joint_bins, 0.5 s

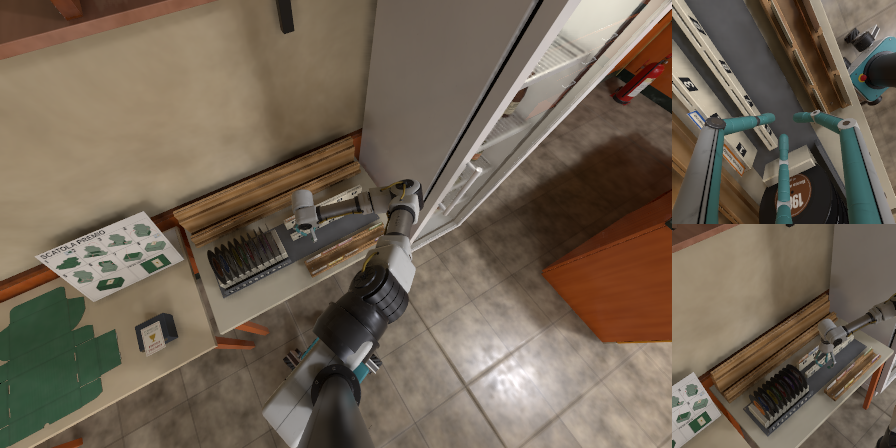R joints 38 67 -67 117 61 -77 -50, 429 -346 127, -2 0 -100, -18 98 0, 32, tips 0 -23 199, 19 11 199, -19 11 199. Torso joints 530. Base. Head -49 64. Camera 15 -58 1269, 29 -32 -90, -75 -66 0

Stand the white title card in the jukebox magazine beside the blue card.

107 120 116 137 94 137 153 46 128 128 128 128 128 128 128 128 128 128 128 128 128 128 128
